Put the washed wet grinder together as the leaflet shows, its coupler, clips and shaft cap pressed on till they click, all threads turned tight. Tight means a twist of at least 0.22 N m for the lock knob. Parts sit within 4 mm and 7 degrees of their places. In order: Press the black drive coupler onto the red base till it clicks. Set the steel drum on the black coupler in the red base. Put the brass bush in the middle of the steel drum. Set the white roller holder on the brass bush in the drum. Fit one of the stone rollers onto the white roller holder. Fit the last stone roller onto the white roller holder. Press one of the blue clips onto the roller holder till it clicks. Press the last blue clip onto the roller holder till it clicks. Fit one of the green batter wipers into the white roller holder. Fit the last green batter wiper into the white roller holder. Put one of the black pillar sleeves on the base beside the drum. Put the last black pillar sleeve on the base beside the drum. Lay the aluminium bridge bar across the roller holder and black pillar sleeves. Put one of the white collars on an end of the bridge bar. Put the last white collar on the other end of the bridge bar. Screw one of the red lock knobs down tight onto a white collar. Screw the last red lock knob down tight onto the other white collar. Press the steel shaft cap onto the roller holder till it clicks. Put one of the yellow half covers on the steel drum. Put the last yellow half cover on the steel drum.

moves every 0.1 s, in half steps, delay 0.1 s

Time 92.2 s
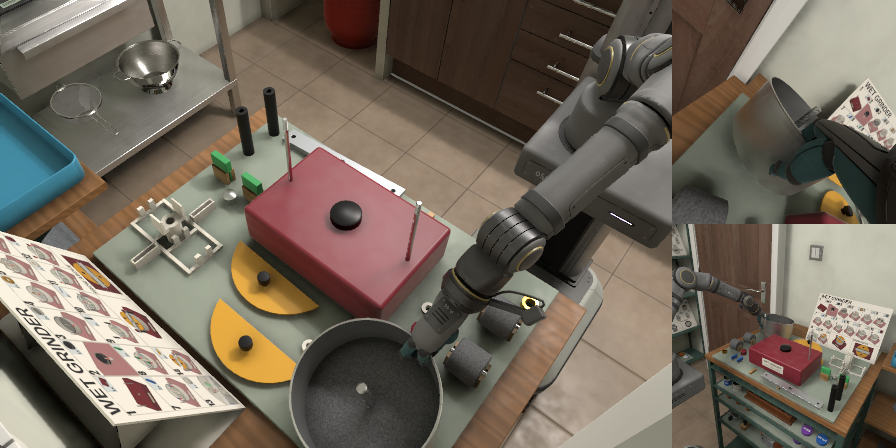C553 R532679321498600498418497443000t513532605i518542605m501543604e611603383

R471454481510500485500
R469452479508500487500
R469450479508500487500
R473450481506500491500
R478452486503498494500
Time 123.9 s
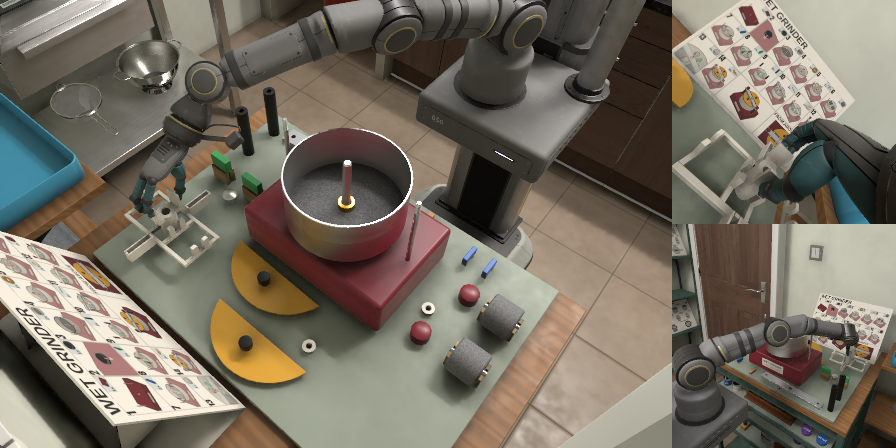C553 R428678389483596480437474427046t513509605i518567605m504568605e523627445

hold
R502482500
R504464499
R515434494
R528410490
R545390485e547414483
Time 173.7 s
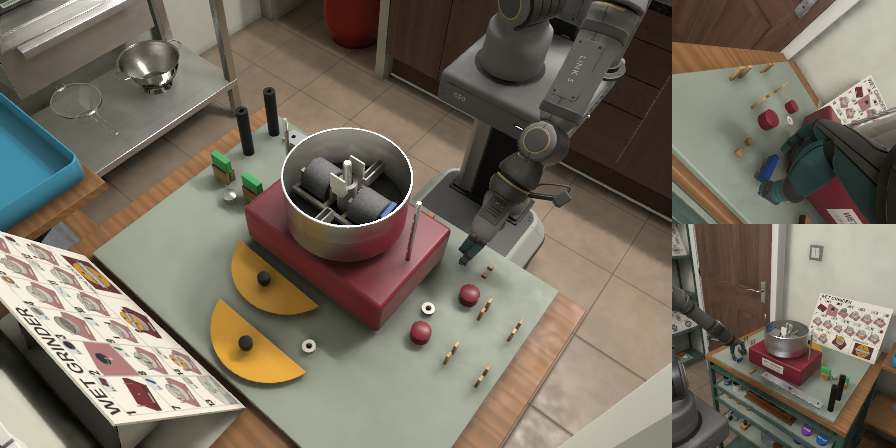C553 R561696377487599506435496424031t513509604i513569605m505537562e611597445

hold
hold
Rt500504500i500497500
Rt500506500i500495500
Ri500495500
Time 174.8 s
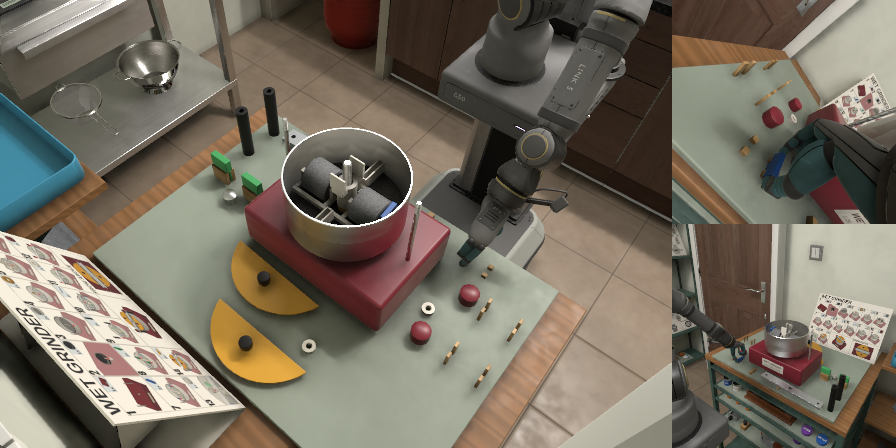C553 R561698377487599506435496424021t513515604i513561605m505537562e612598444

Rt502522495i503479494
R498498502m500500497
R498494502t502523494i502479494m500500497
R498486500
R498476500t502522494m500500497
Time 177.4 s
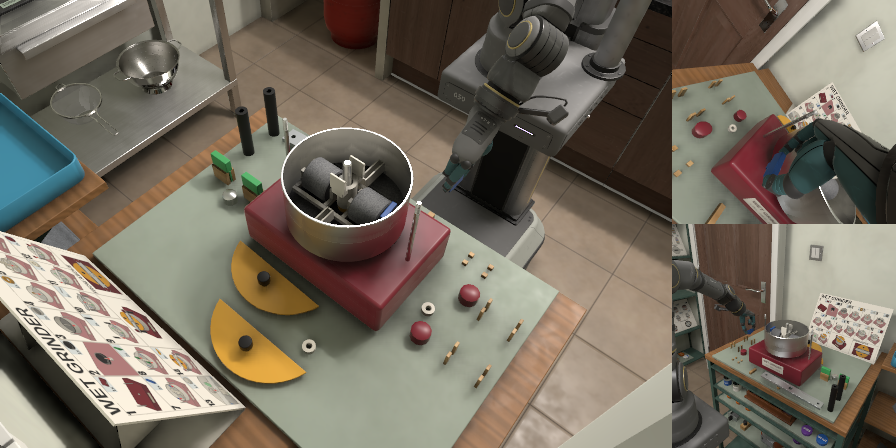C553 R545654385487599506434495425019t513518604i512560605m505538552e594579471

R385440556
R376458555
R369482548
R364502537t500522494i503478493
R363522520
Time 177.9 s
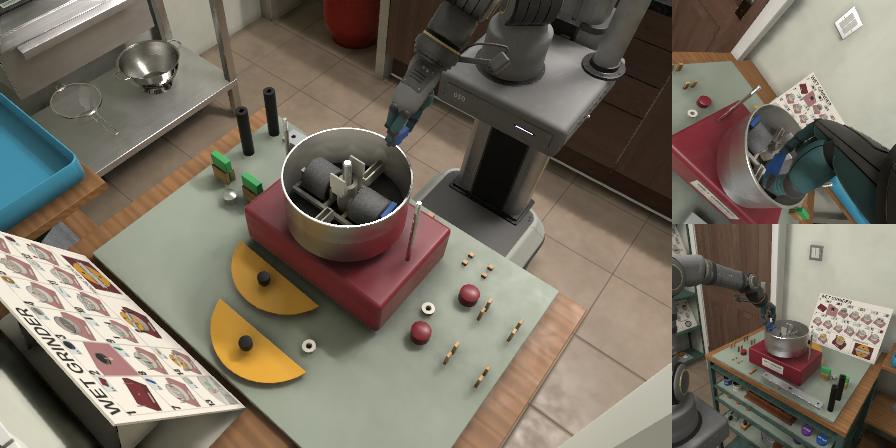C553 R520642396487599506434496425019t513518604i512560605m505538552e589579473

R363534506
R373544496
R388550488
R417548488
R447540489
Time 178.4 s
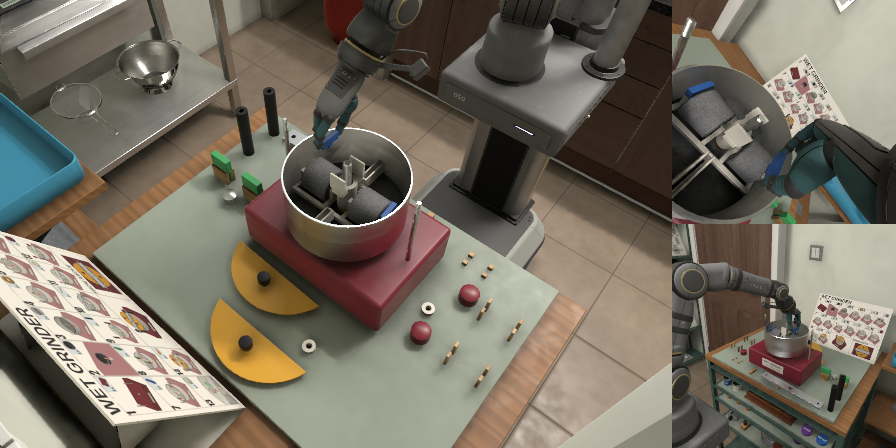C553 R497648398487599506434496425019t512518604i512560605m505538552e579585462

R473526494
hold
hold
R498502500
hold
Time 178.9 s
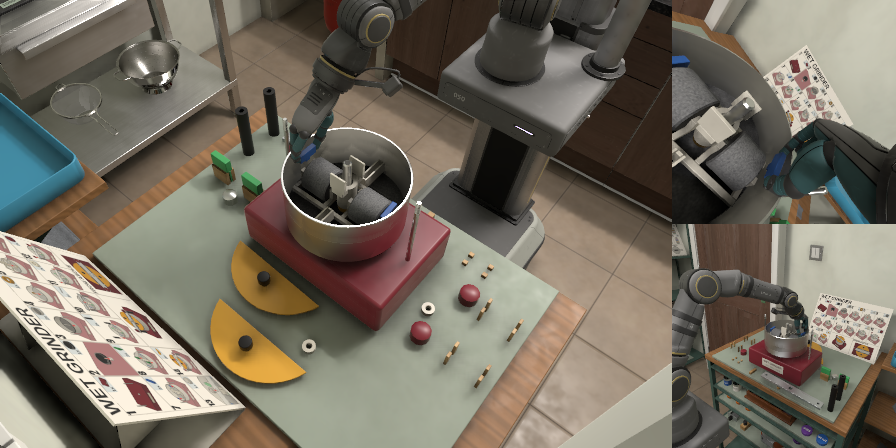C553 R490653396487599506434495425019t512518604i512560605m505538552e574589458

hold
R502506502
R502512502
R502518502
R502520502
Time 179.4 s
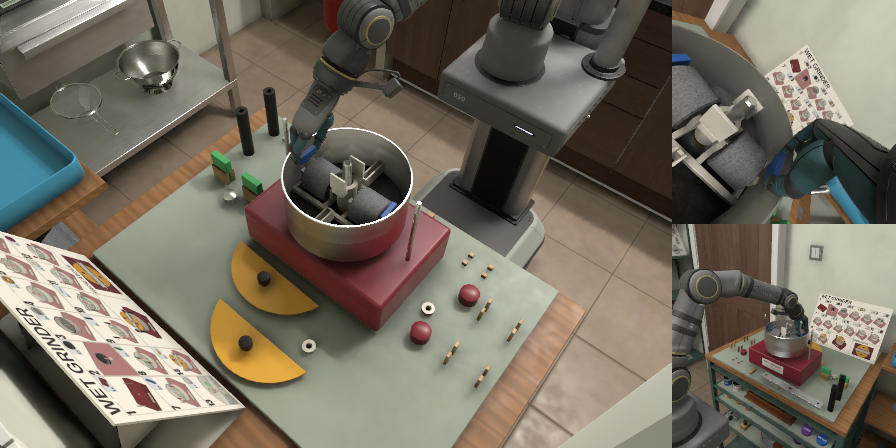C553 R490655396486599506434495425019t512518604i512560605m505538552e573589458

R502522502
R500522500
R500522500
R500522500
R500522500
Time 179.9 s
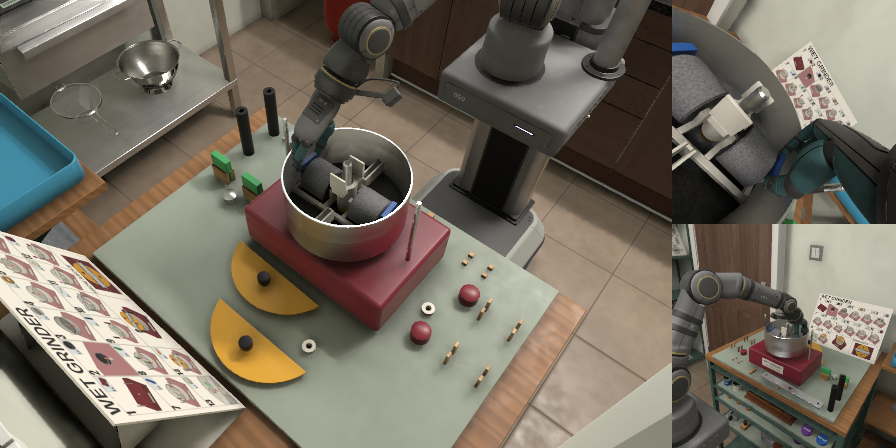C553 R490659396486599506434495425019t511518604i512560605m505538552e573589458

R502526500t504522494
hold
R500522500
R500514498
R500504498
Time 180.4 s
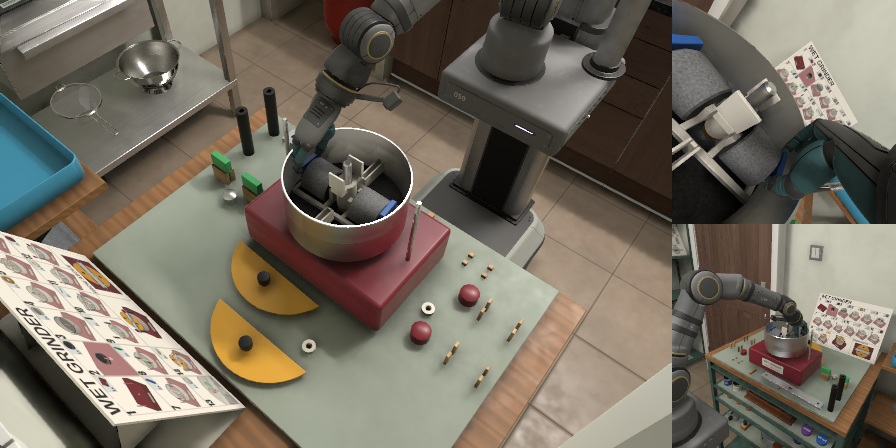C553 R490660397486599505434494425019t511518604i512560605m505538552e573589457

R500498500
R500494500
R500494500
hold
hold
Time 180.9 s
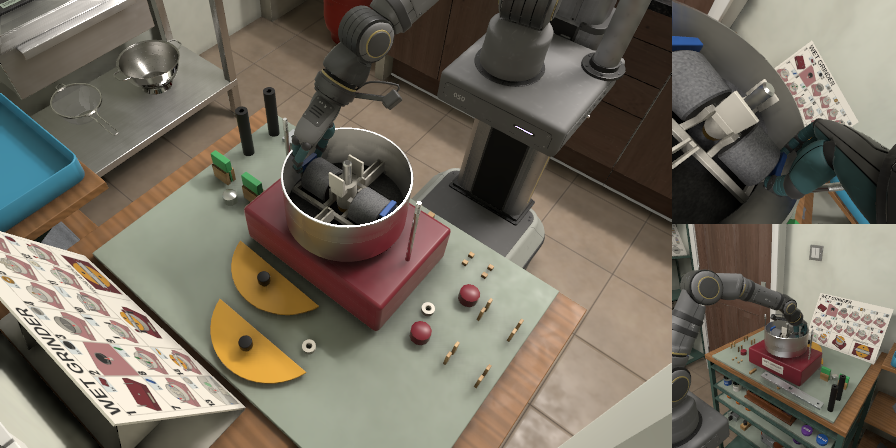C553 R490660397486599506434495425019t511517604i512560605m505538552e573589458

hold
hold
R498494500t503518496i503483496
R498488500t503515497i503486497
R498488500t503513497i502488497
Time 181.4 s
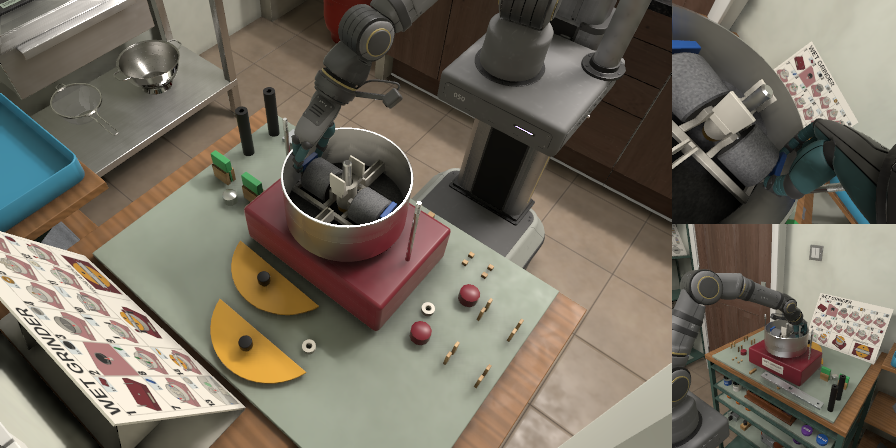C553 R490659397487599506434495425019t512517604i512560605m505538552e573589458

Rt502511498i501489498
Rt502510498i501490498
Rt502509498i501491498
Ri501492498
Rt502508499
R500500500i501493499
R500502500m500500501
R500504500t501504499i500497499
Rt500500499i500500499m500500499
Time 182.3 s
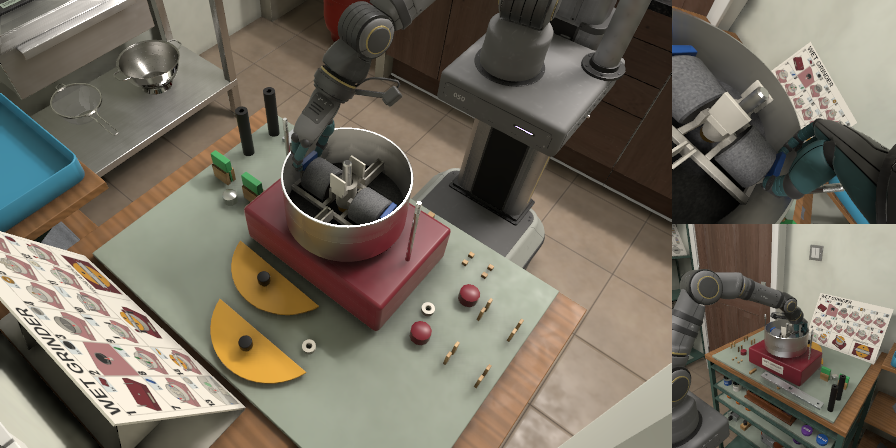C553 R490658396486599506434495425021t512516605i513561605m505538553e573589458

Rt500499500i500501500m500500499
Rt500499500i500502500
Rt500498500i500502500
Rt500497500i500503500
hold
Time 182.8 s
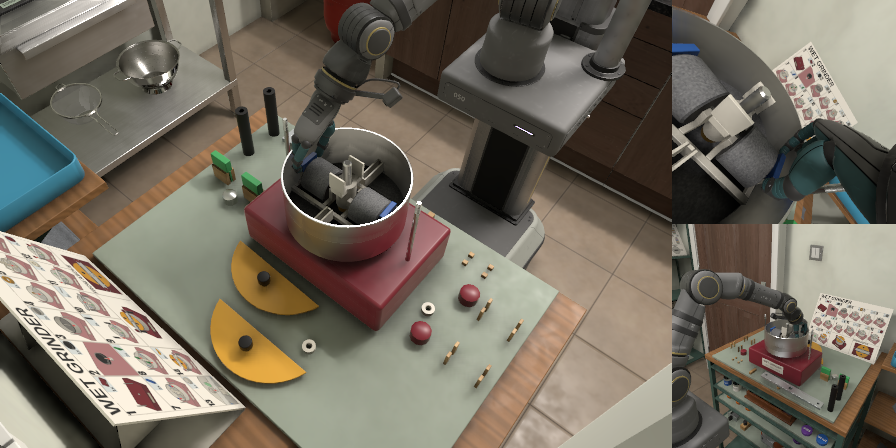C553 R490659396486599506434495425024t512514604i513563605m505538552e573589458

Ri500502500m500499504
R500496502t501500500m500499505
R500488502i500501500m500501506
R500474500m500500505
R500456500m500500505
R500446500
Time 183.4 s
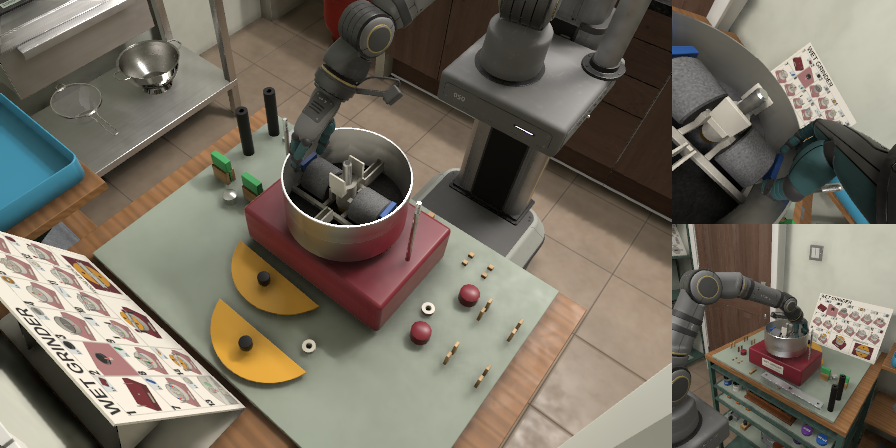C553 R490656396486599506434495425027t513512604i513566605m505537559e574589458

R498446502
R498458502m500500501
R498474500
hold
hold
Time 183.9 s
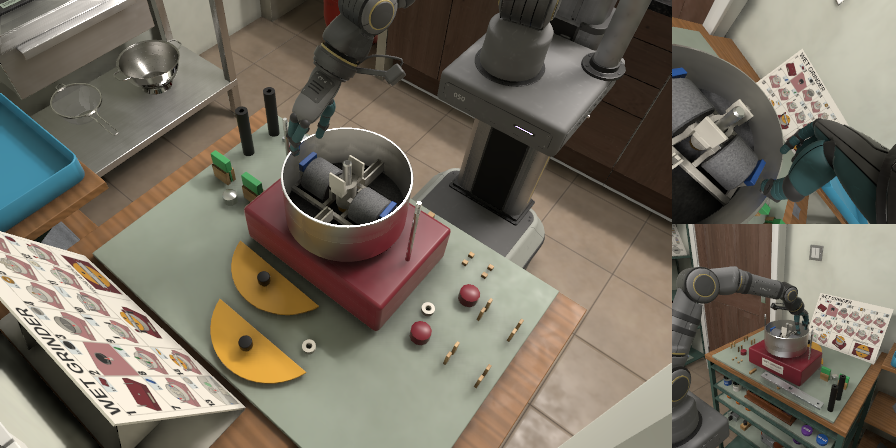C553 R490648397486599506434495425027t513512604i513566605m505537562e575588460

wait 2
Rt500499500i500502500m500500501
Rt500495501i501508501m500500510
Rt500487501i504513501m499511529
Rt500481499i505519499m499537540
Rt500482498i505516498m500549532
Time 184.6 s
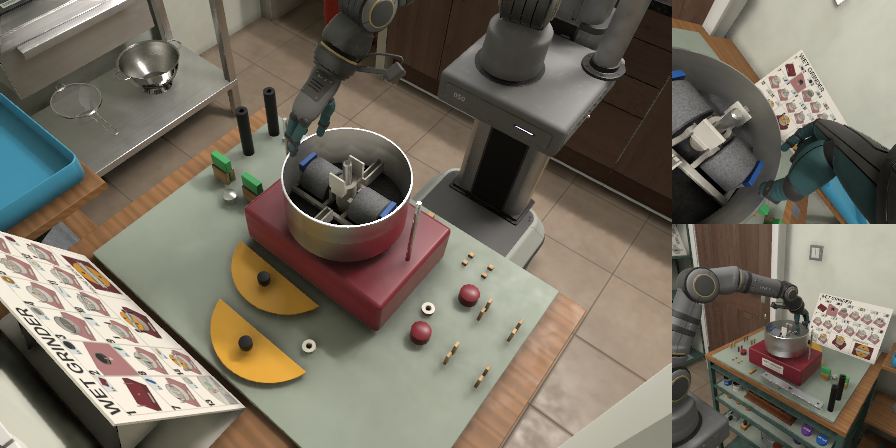C553 R490647396486599506434495425041t513504605i515576606m504540581e575588460

Ri504511498m501538516
Rm501523502
Rm501510500
hold
hold
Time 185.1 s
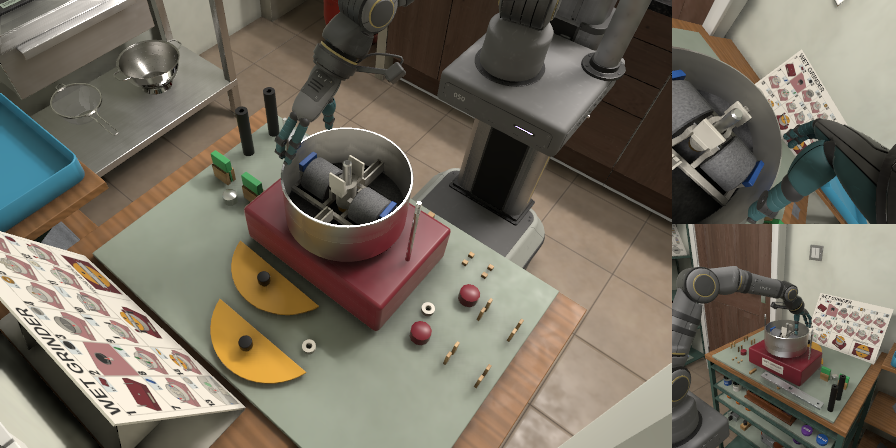C553 R490647396486599506434495425081t512489603i520590604m505587605e575588460

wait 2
R493484503t500507501i500494501m500498499
R485468506500498498500t500513501i500488501m500493499
R463450516499498496500t500516501i500485501m500489500
R439444527497500493500t500513500i500487500m500487500
R421458540496500489500t500513500i500488500m500487500
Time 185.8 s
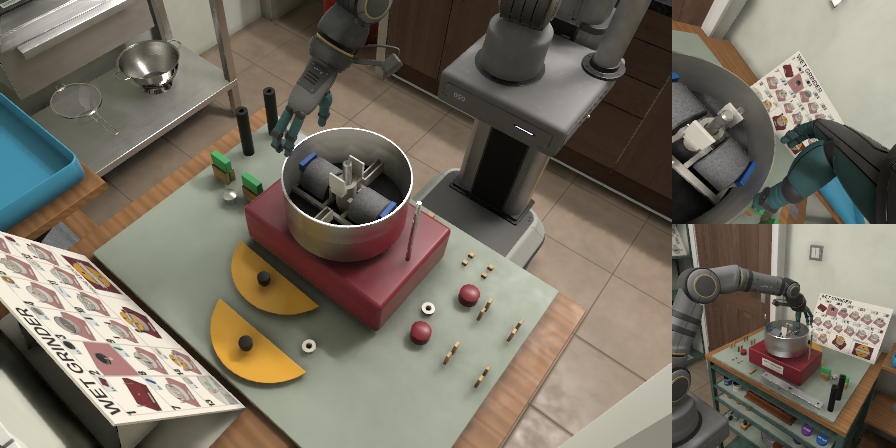C553 R488644397487599506434496425068t513501604i520578605m505583605e573588460

R413484549494502487500t500514500i500488500m500488500
R415528549492500485500t500513500i500488500m500488500
R417568547492502485500t500505500i500493500m500488500
R428600541494500487500t500503500i500495500m500493500
R438620532495500491500t500503500i500497500m500495500
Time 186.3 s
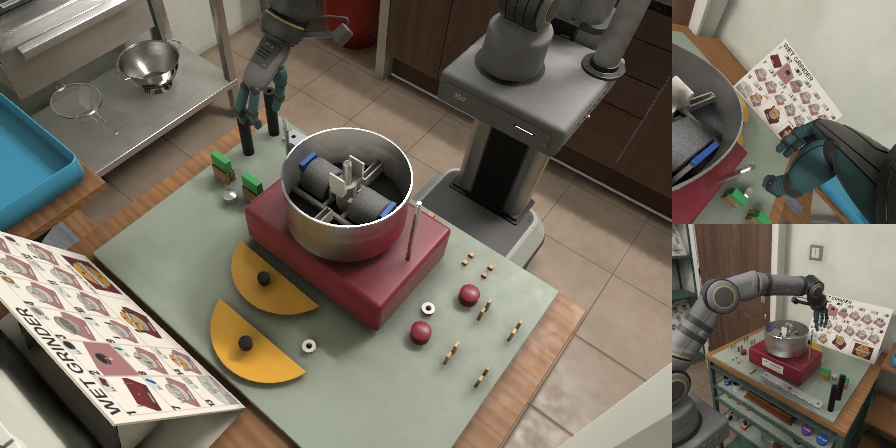C553 R472643406496600502434499425032t513518604i520561605m505564605e560595461

R451632526m500499500e452550494
R464636521t502517496i499491498m500492498
R475632514t500502500i500499500m500499500
R484622510t500498500m500499500
R491598505i501504501m500502501
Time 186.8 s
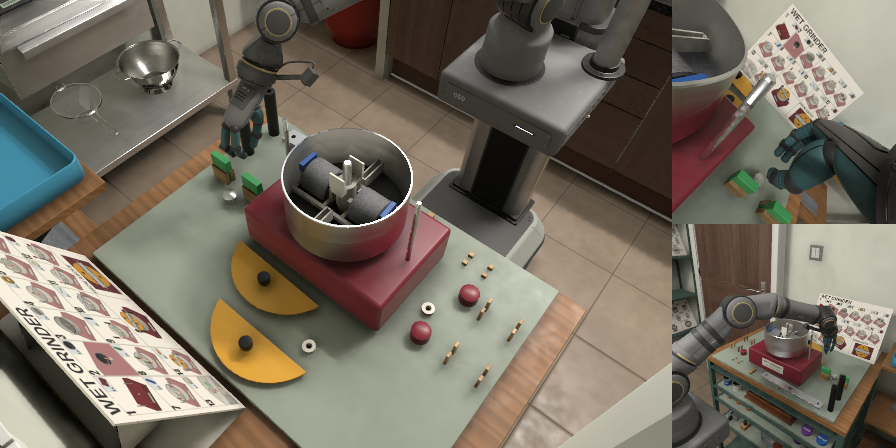C553 R462671411500600500434500425016t513527603i519555605m505556604e548607460

R495572503
R498540502
R500518500
hold
hold
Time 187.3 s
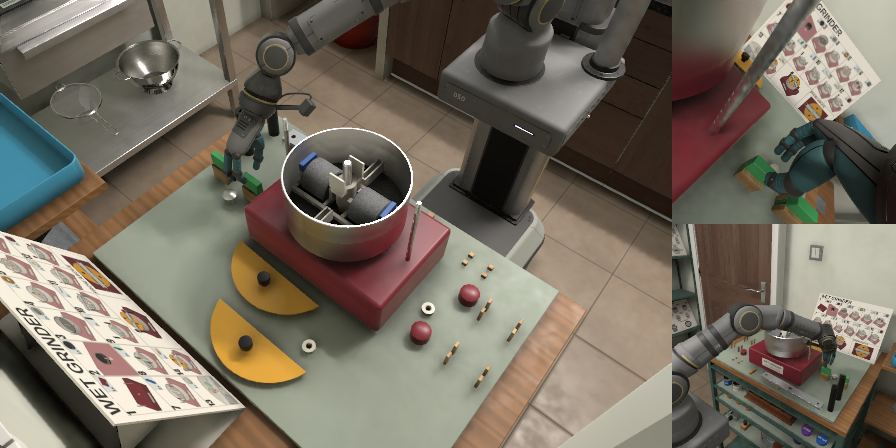C553 R461683412500600500434500425024t513521604i520558605m505558605e546610460

R500500500
hold
R500508500
R502524500500498500500
R502534500
R502536502500498500500
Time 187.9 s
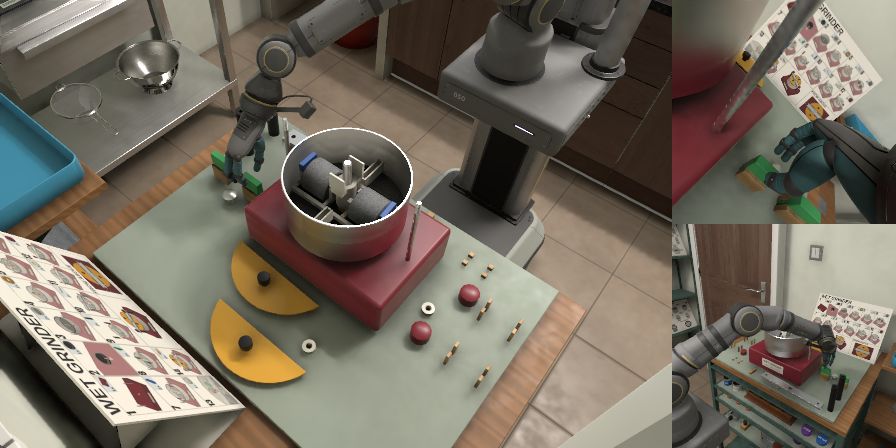C553 R462684411500600500434500425024t513521604i520558605m505558605e545611460

R500528502
hold
R500506500
hold
Rt500504500i500495500m500495500
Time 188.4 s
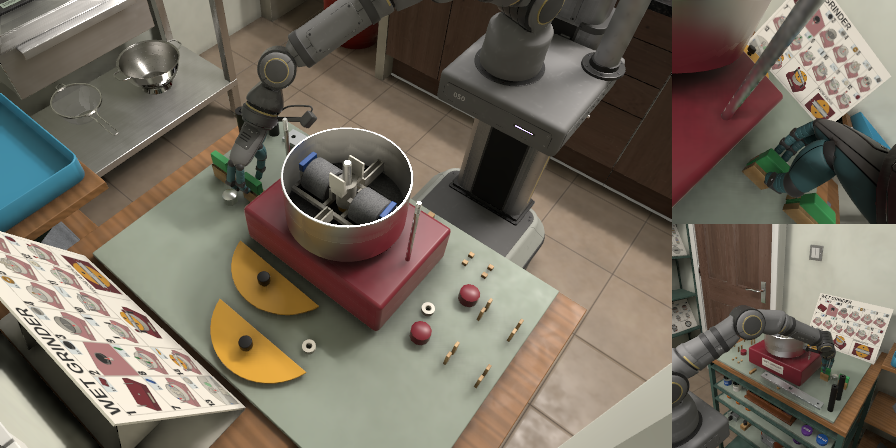C553 R462689412500600500434500425024t513521604i520558605m505558605e544613460

hold
Ri500495500m500495500
Rt500503500i500495500m500495500
Rt500503500i500495500m500495500
Ri500495500m500495500
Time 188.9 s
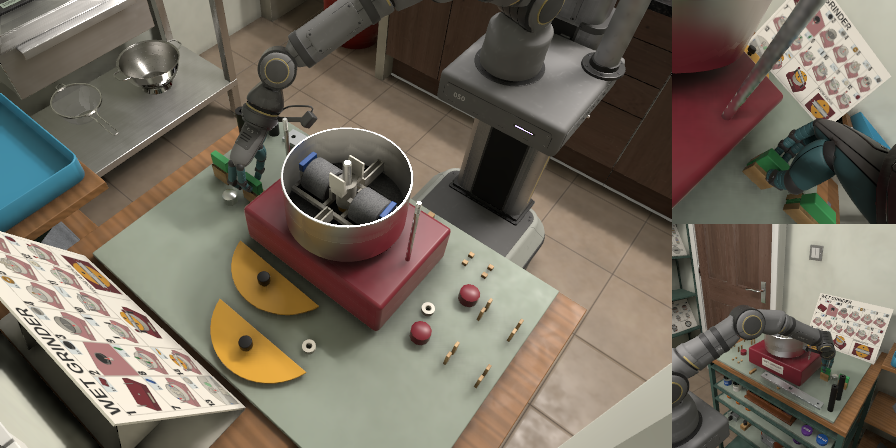C553 R462689412500600500434500425014t513525604i520551606m505551605e544613460

Rt500498501i500494500
Rt500502499i499498499m500499499
Rt501508498i499497498m500498498
Rt501510497m500498498
Ri499497499m500496499
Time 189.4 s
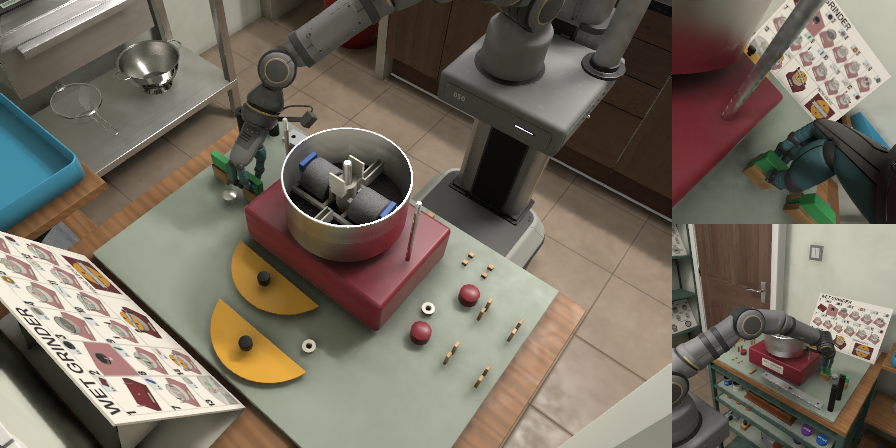C553 R462689412500600500434500425011t513525604i520549605m505549605e544613460

Ri499496499
R500494500
R500488500
R500472500
R500456500
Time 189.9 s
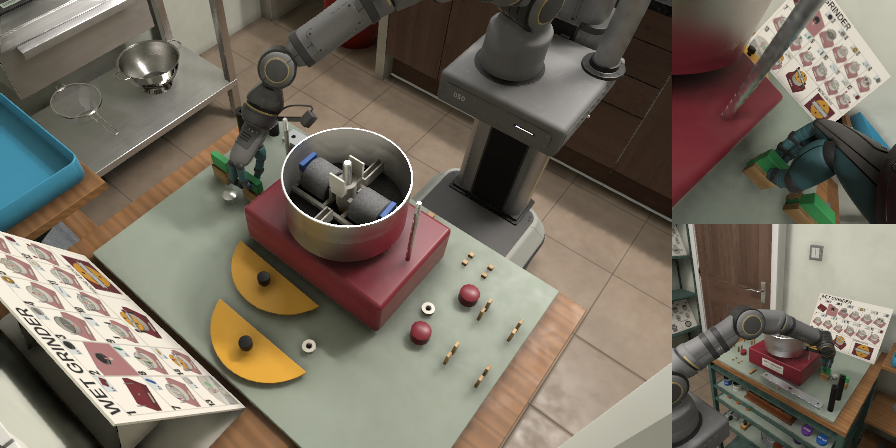C553 R462688412500600500434500425010t513526604i520549605m506549606e545612460

R500446500
R500444500
R500454502
R500472502
R500486500
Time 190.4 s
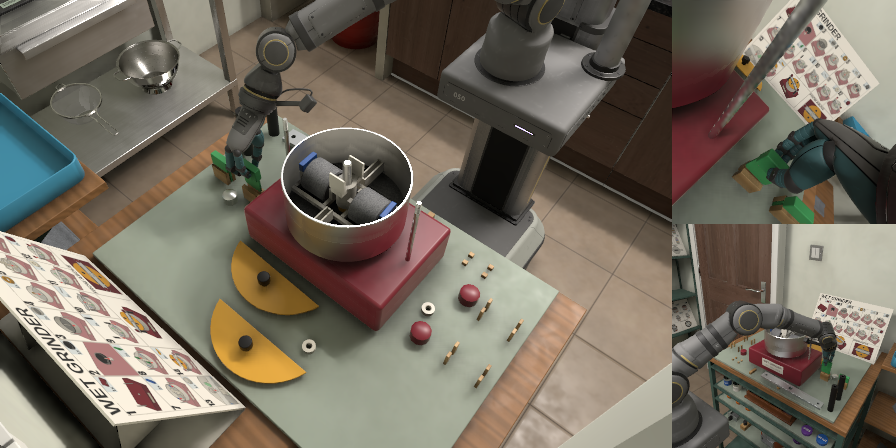C553 R462679412500600500434500425010t513526604i520549605m506549606e547609460

hold
hold
hold
R502482502500496500500
R503462505500492500500
R511428508500484500500
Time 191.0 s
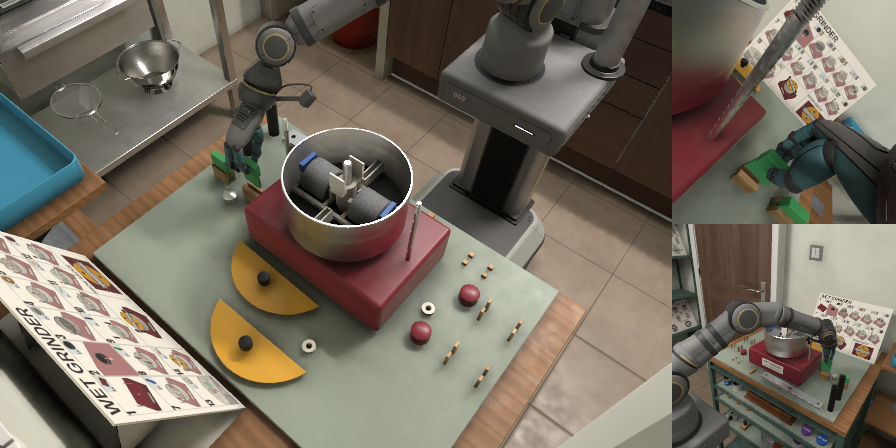C553 R462677412500600500435500424010t513526604i520549605m506549606e547608461

R518402513500474500500
R528378517500460500500
R538368518500448500500
R550372516500438500500
R559386514500430500500
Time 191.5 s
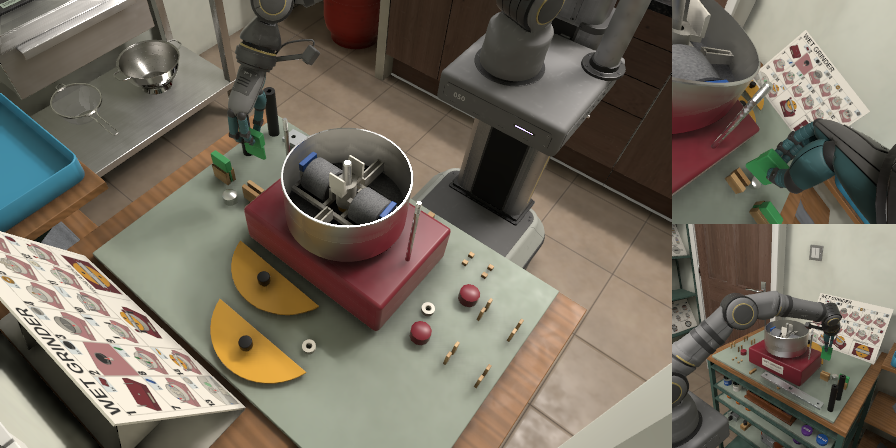C553 R466658414500600500451500413010t513526604i520549605m506549606e549602465

R570408505500426500500
R577426498498426500500
R583444489498424500500
R588456482498424500500
R590466472498424500500
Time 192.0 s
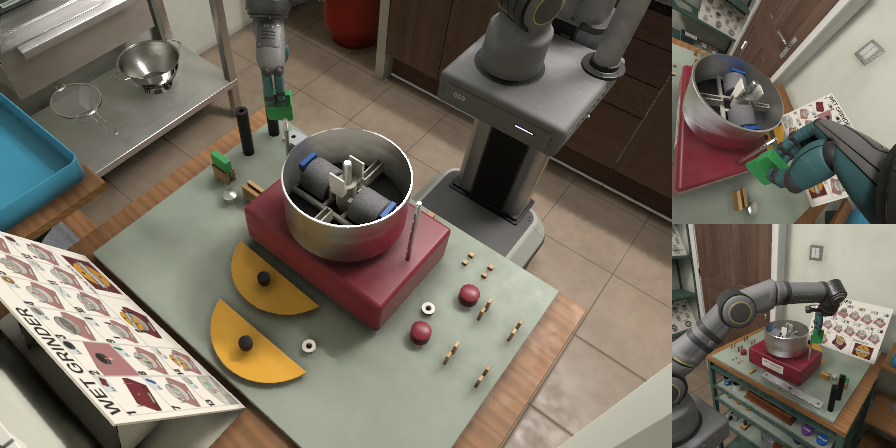C553 R481639414499600499504499400010t513526604i520549605m506549606e550598470

R593472464498424500500
R599476453498424500500
R606482446498426498500
R609498441498432498500
R607520438498440498500
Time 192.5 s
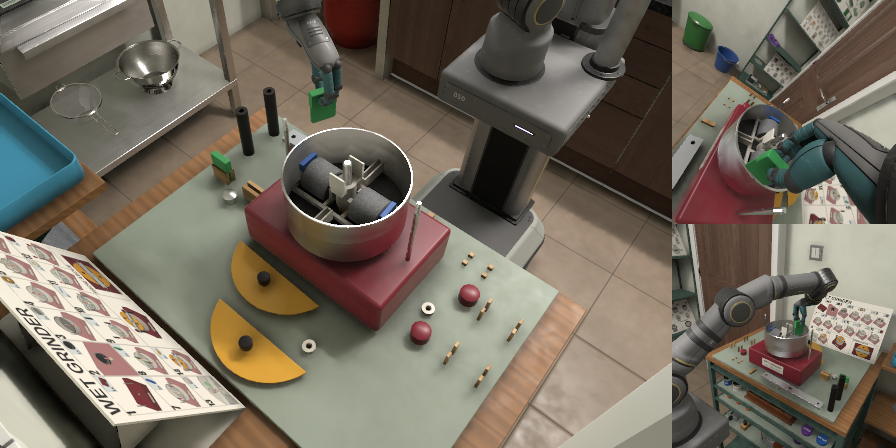C553 R501634405499600497553498415010t513526604i520549605m506549606e552599465

R588550447500452500500
R565574462500462500500t500507499i500496499m499495498e518500475
R538576478500474500500
R518564489500482500500
R507540497
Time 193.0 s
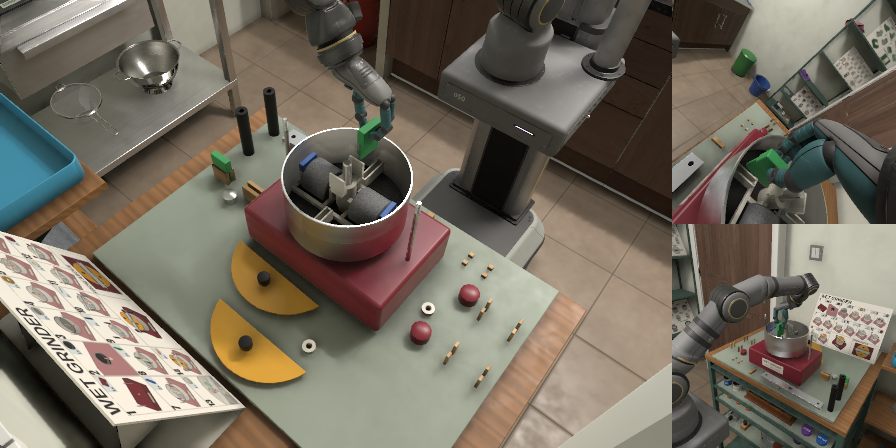C553 R515643397500600497575498434010t513526604i520549606m505549606e555599461

hold
hold
hold
hold
R502500500502500502500
R502504498505502505500
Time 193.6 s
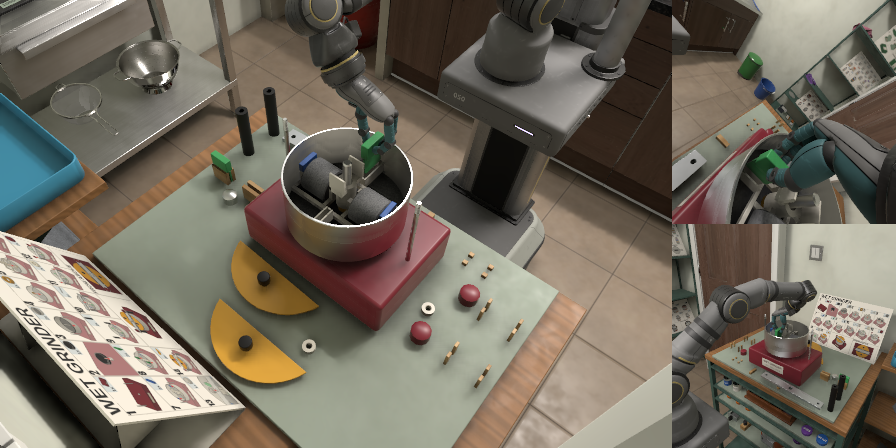C553 R516649396500600497578498437010t513526605i520549606m505548605e555599460

R504510499
R502516500
R500524500
R500528502502500500500
R500534500
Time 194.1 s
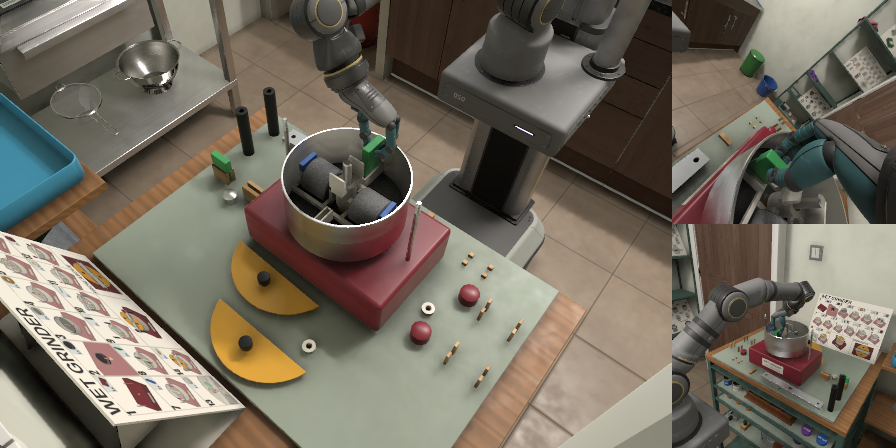C553 R516652396498600499577501436010t513526605i520549606m505548605e555599460

R500538500t500508497i499497499m500496498
R500534500
R500528502
hold
hold
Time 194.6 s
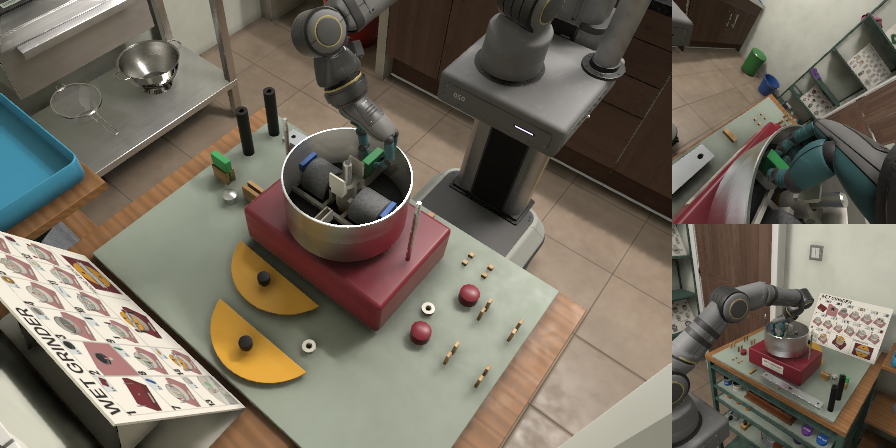C553 R516658396498600500577502436010t513526604i520549606m505549605e555600460

R500502500
hold
hold
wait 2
Rt500506498i500498499m500497498
Rt500502500i500499500m500499500
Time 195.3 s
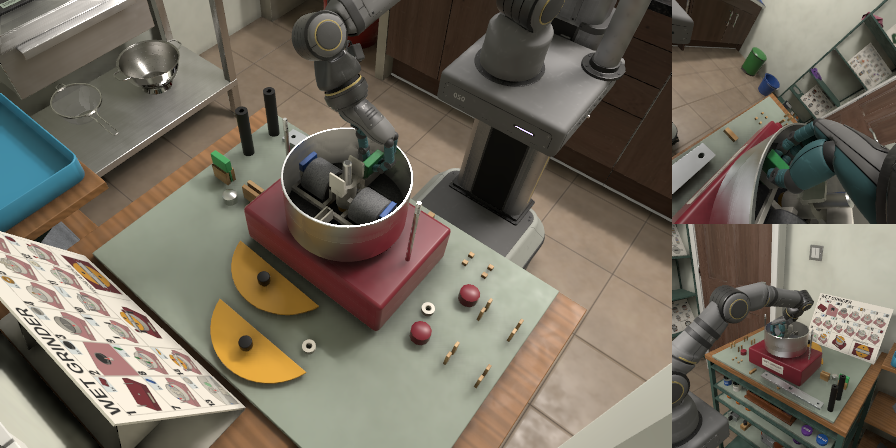C553 R517659396498600500577502436010t513526604i520549606m505549605e555600460

Rt500499500i500501500m500501500
Rt500499500i500501500m500501500
Rt500498500i500502500m500502500
Rt500498500i500503500m500503500
Rt500495500i500506500m500506500
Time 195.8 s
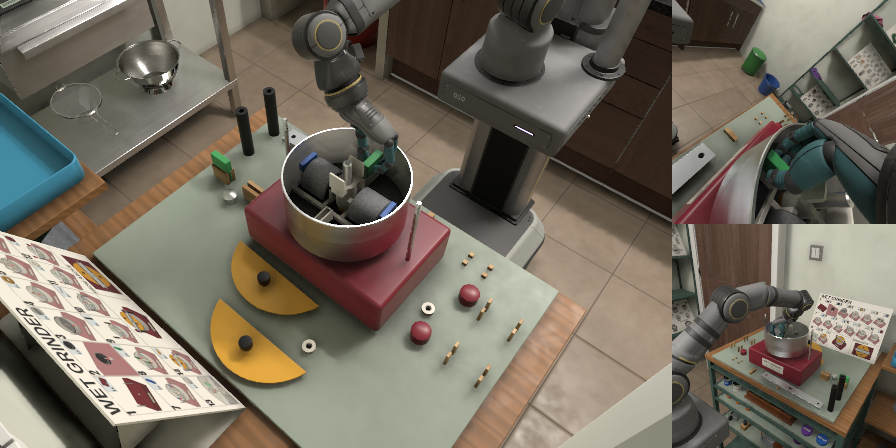C553 R517659396498600500577502436014t513524604i520550606m506550605e555600460

Rt500497500i500506500m500506500
Rt500499500
hold
hold
R498492500
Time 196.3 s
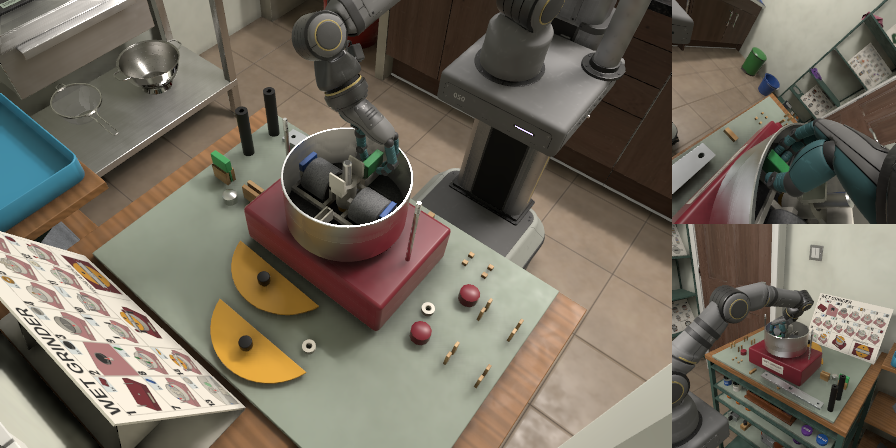C553 R517659396498600500577502436023t513521604i520557606m506557606e555600460

R498480500
R500462500
R500442500
R500424500
R500416500
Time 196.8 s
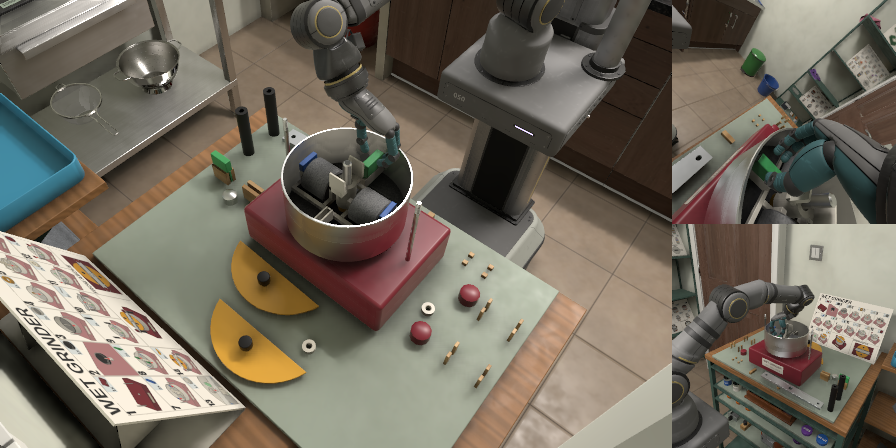C553 R516653396498600500577502436023t513521604i520557606m506557606e555599460

R500424502
R500438502
R500462502
hold
hold
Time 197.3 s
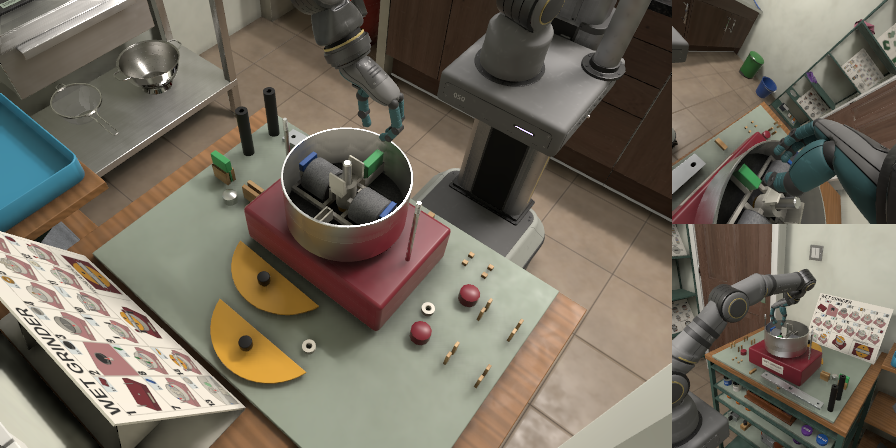C553 R516640396497600500577502436023t513521604i520557606m506557606e555599460

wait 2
R498500500
Re502488498
Re502474500
Re504462501
Re502458502
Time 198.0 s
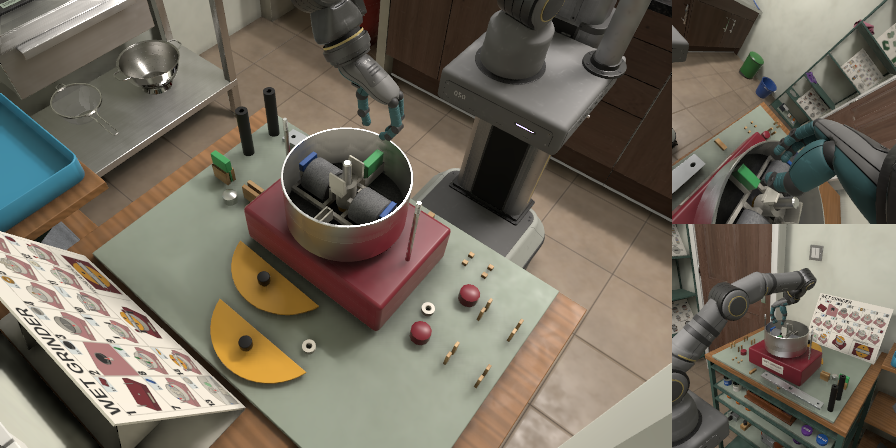C553 R516639396498600500577502436023t513521604i520557606m506557606e556596460

Re502460502
R500498500e502464502
Re502476500
hold
hold
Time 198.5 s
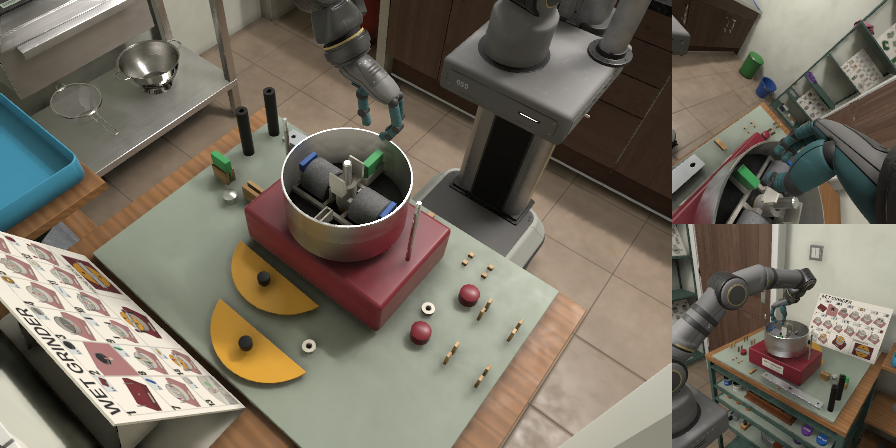C553 R516639396498600500577502436023t513521604i520557606m506557606e556590460

hold
hold
B505504500
B515512500
B527521501
B536528501
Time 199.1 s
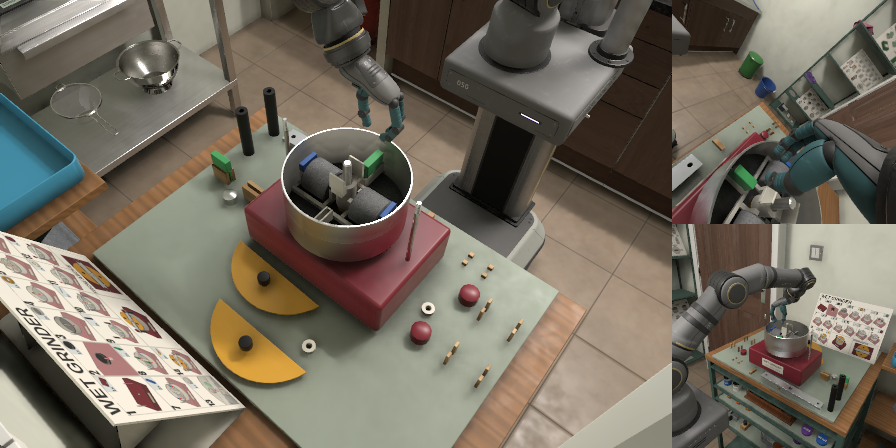C553 R516639392498600500577502436023t513521604i520557606m506557606e555590452

B543533501
B547536501
B548536501
B545534501
B539530501
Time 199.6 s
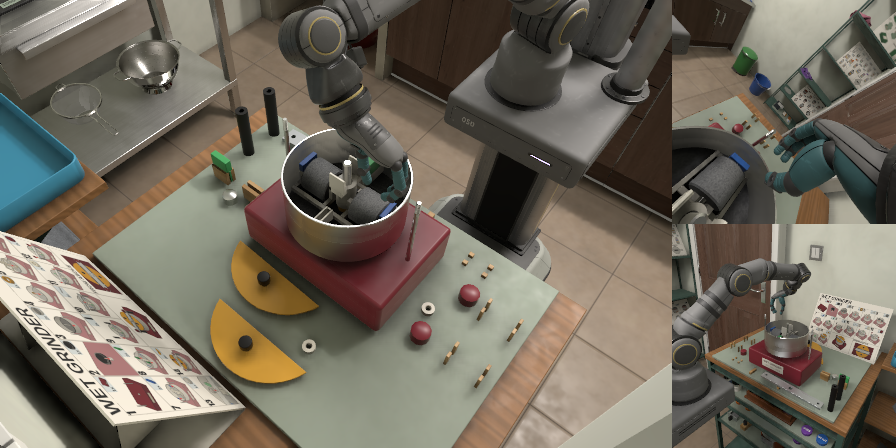C553 R515639360498600500577502437023t513521604i520557606m506557606e554590422

B530524500
B520516500
hold
hold
hold
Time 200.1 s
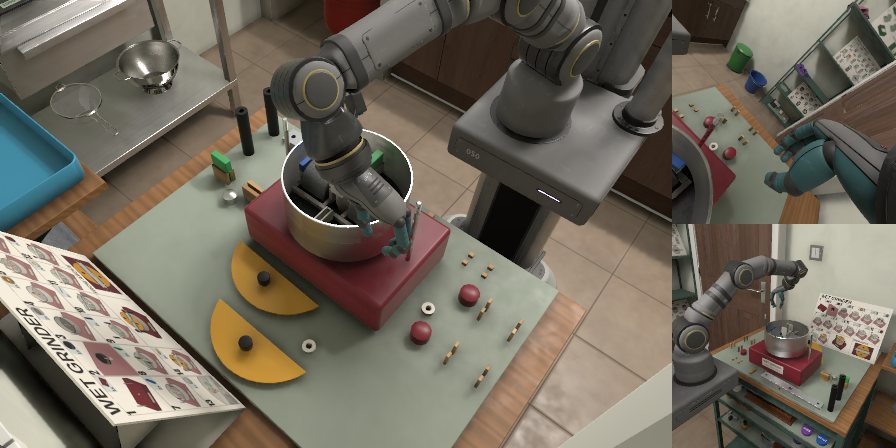C553 R515640345498600501578502437023t513521604i520557606m506557606e554590410

hold
hold
hold
hold
R490492513500502500500
R477486527500506500500t500499501i500501500m500501500
